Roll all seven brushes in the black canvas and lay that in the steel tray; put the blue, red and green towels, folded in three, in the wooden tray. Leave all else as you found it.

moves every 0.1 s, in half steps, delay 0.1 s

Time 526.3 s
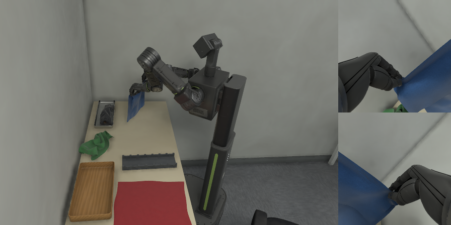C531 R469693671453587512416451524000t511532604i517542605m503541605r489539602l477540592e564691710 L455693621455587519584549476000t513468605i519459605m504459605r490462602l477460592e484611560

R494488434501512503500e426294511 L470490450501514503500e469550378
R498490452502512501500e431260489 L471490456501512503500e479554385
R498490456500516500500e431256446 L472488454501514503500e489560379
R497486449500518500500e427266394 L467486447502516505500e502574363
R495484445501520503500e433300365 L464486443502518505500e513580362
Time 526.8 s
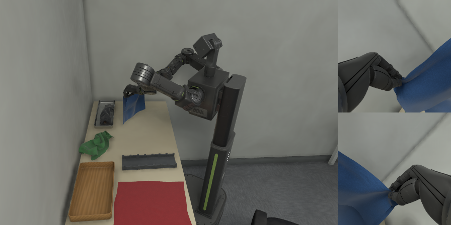C531 R467691657452586517420449532000t511532604i517542605m503541605r489539602l477540592e547652707 L448691610455586524580551467000t512468605i519459605m504459605r490462602l477460592e478620533

R496484451503518504500e450356372 L467488447503516504500e520572384
R498486465504514502500e467414404 L477490463503512504500e519554422
R502492483e485460447 L489494483e512530461
Le505512487
L503498504
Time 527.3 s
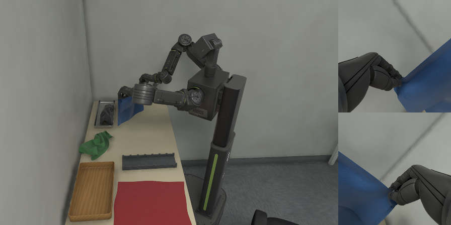C531 R466689648452585524425447539000t512532604i517542605m503541605r489539602l477540592e537622684 L442689601456584530575553461000t512468605i519459605m504459605r490462602l477460592e482634510

hold
hold
hold
B500503504
B498509514
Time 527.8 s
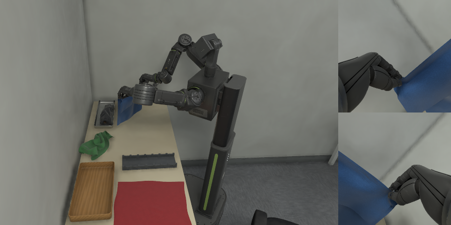C531 R466689648452585524425447539000t512532604i517542605m503541605r489539602l477540592e536622683 L442689601455584530575553461000t512468605i519459605m504459605r490462602l477460592e482634510

B497518527
R501498494500500500500 B495526540
B493533552
B492538561
B491543568
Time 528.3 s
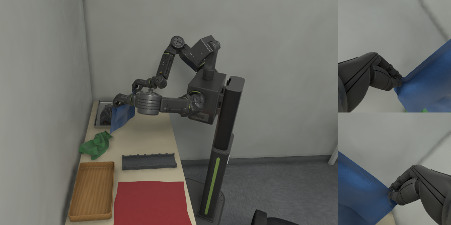C531 R456689619450585517420447528000t512532604i517542605m503541605r489539602l477540592e523622667 L438689570452584523580553471000t513468605i519459605m504459605r490462602l477460592e490634488

B490546573
R504498500 B489547575
B489547575
B489545573
B490542568
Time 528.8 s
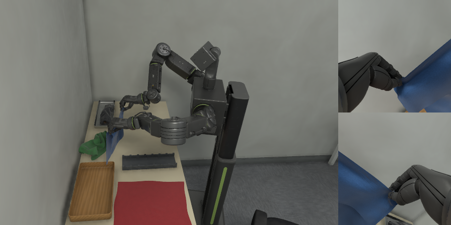C531 R447689558447585503415447505000t511532604i517542605m503541605r489539602l477540592e499622623 L444689505447584509584553495000t513468605i519459605m504459605r490462602l477460592e516634442

B492538561
B494533551
B495526541
B496518528
B498509515
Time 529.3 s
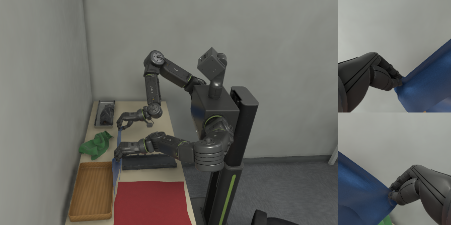C531 R452689514448585492416447488000t511532603i517542605m503541605r489539602l477540592e490622586 L459689462446584499584553511000t513468605i519459605m504459605r490462602l477460592e543634413

hold
hold
hold
hold
hold
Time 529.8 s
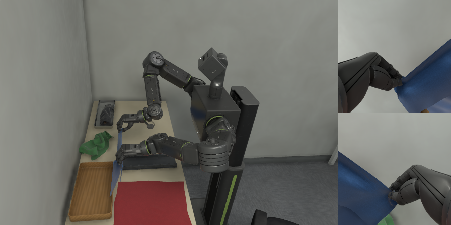C531 R453689512448585491416447487000t511532603i517542605m503541605r489539602l477540592e489622582 L461689460447585497584553512000t513468605i519459605m504459605r490462602l477460592e547634410

hold
hold
hold
hold
hold
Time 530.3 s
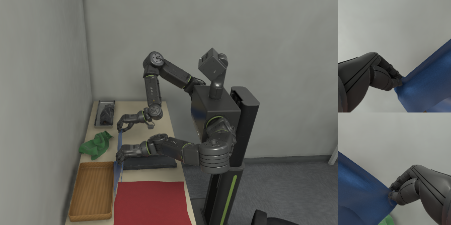C531 R453689512448585491416447487000t511532603i517542605m503541605r489539602l477540592e489622582 L461689460447584498584553513000t513468605i519459605m504459605r490462602l477460592e548634409

hold
hold
hold
hold
hold
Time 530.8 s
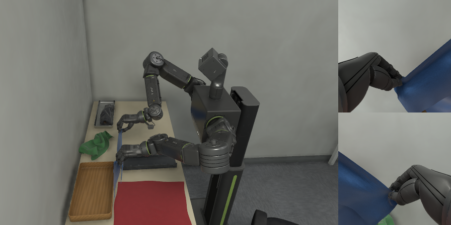C531 R453689512448585491416447487000t511532603i517542605m503541605r489539602l477540592e489622581 L461689459447584498584553513000t513468605i519459605m504459605r490462602l477460592e548634409

hold
hold
hold
hold
hold
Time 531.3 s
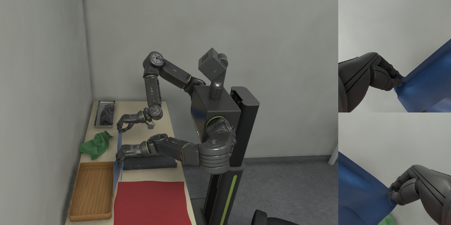C531 R453689512448585491416447487000t511532603i517542605m503541605r489539602l477540592e489622581 L461689460447584498584553513000t513468605i519459605m504459605r490462602l477460592e548634409

hold
hold
hold
hold
hold
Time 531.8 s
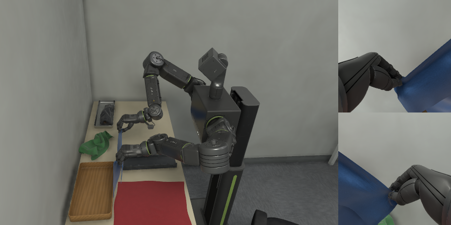C531 R453689512448585491416447487000t511532603i517542605m503541605r489539602l477540592e489622581 L461689460447584498584553513000t513468605i519459605m504459605r490462602l477460592e548634409

hold
hold
R487500500 L487498500e491506500
R469500495501500498500 L469500495501500498500e480516503
R447502493500500496500 L446502492500500496500e471520503
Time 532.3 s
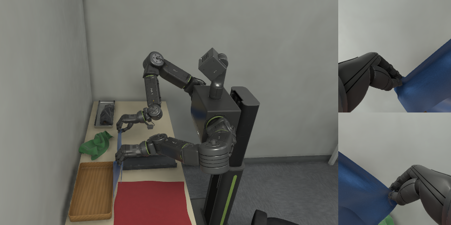C531 R452689511448585491416447487000t511532603i517542605m503541605r489539602l477540592e489622581 L460689459447585498584553513000t513468605i519459605m504459605r490462602l477460592e547634409

R433504490 L431502489500500496500e462524507
R426504490500500496500 L425502488500502496500e460526508
R424502490500500496500 L423500487500502496500e459528510
R424502490500502496500e481538501 L424502485500500496500e458530512
R426504490498500495500e478550504 L426502486500500496500e454532514
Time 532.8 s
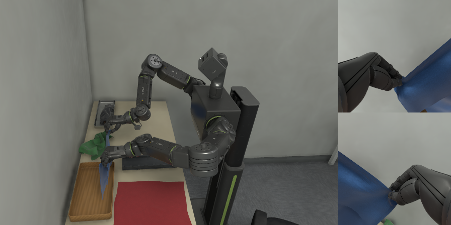C531 R437690508451587492414451487000t511532603i517542605m503541605r489539602l477540592e487625581 L444690456450587498586549512000t513468605i519459605m504459605r490462602l477460592e540639411

R428508491498500495500e474562507 L428506487e455528517
R429510492e478558500 L429510490500500496500e452518522
R434514492499500497500e479560493 L433514490e452510527
R437518494499500497500e482556491 L438516493502500496500
R442522494500500496500e486550484 L443518493502500496500
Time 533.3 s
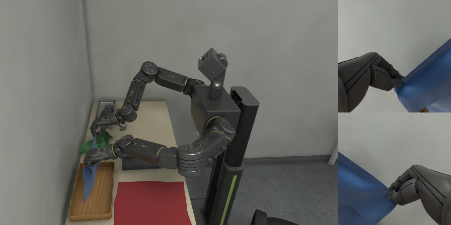C531 R421693505455589492412454488000t511532603i517542605m503541605r489539602l477540592e483637581 L428693453454589499588546512000t513468605i519459605m504459605r490462602l477460592e530644415

R446522496 L445520494500500496500
R447524497500500496500 L449522494
R452526497 L451524495499500497500
R463528497 L464528495
R478530500500500500500 L477530497
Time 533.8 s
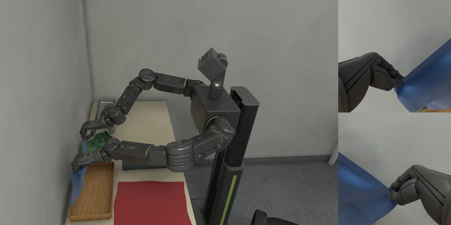C531 R409698504458590492410457488000t511532603i517542605m503541605r489539602l477540592e480645577 L416698452457590499590543512000t513468605i519459605m504459605r490462602l477460592e521645421

R490532502 L489532499500500500500
R499532502 L498530499
R505532503500500500500 L506530501
R511532506501500498500 L512532502
R515532506 L516530504501500498500e495514502
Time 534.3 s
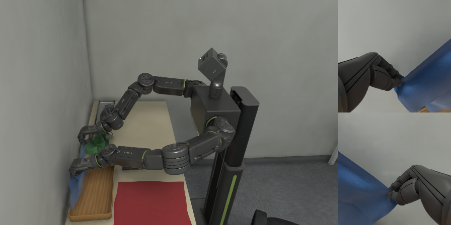C531 R407706503458591493410458488000t511532603i517542605m503541605r489539602l477540592e480651574 L414706451457590499590542512000t513468605i519459605m504459605r490462602l477460592e518650423

R520532506499500497500 L519532503499500497500
R522530505e497528510 L522530505499500497500
R526530507499500497500 L527532505
R530532507 L531532505501500498500
R535532507501498498500 L533532506
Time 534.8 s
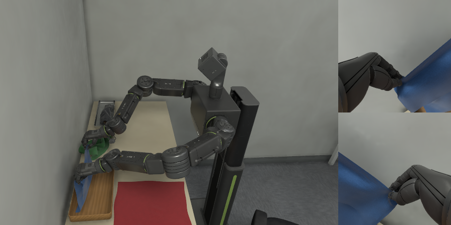C531 R411713504460591492410459488000t511532603i517542605m503541605r489539602l477540592e479656576 L419713452459591499590541512000t513468605i519459605m504459605r490462602l477460592e519653421

R537532508 L536532505501500498500
R537532508501500498500 L537532506499500497500
R537532508 L537532506
R537532508499500497500 L537532506
R535532507 L536530505501500498500
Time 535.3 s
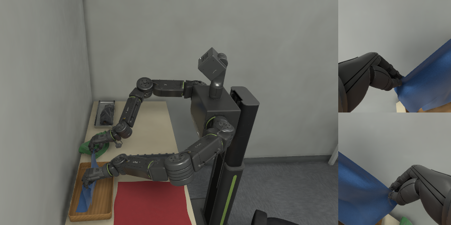C531 R419721505461592493409460488000t511532603i517542605m503541605r489539602l477540592e479659578 L426721453460592500591540513000t513468605i519459605m504459605r490462602l477460592e522658418

R535532507e500510500 L536532505
R537532508501500498500e500514500 L536530505
R537530508e500512500 L536532505499500497500e507516495
R537532508 L537532506e507512495
R535530507499500497500 L535532507
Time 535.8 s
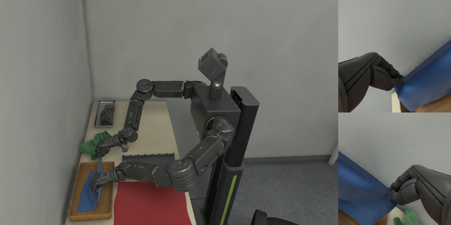C531 R427728506462592493409461487000t511532603i517542605m503541605r489539602l477540592e479663579 L434728454461592500591539513000t513468605i519459605m504459605r490462602l477460592e526662416

R532528508 L533530506
R529526506 L529524506501500498500
R520516506 L520514504
hold
L504500502
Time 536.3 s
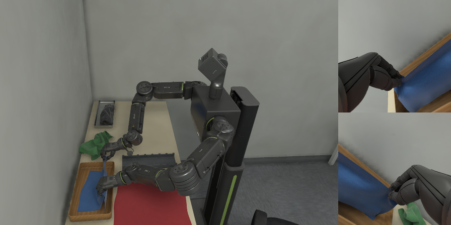C531 R432734507463593493408462488000t511532603i517542605m503541605r489539602l477540592e479666580 L440734455462592500592538513000t513468605i519459605m504459605r490462602l477460592e528665414

hold
hold
R499500502 L499498502
R490502502 L491500500
R478504500 L479504498
